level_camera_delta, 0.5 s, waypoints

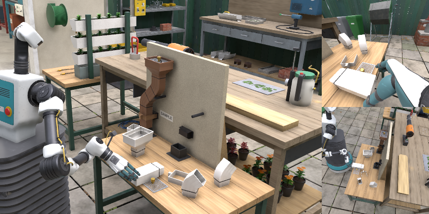R -128 972 1585, 50 76 41, 64 0 -77, 96, tips 15 -11 123, 21 104 125, 3 104 126, -13 105 121, -28 103 103. Base. Camera 1059, 1 37 93, 100 -2 0

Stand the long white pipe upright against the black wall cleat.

R515522513t500500500i500500500m500500500r500499500l500500500 B500500500
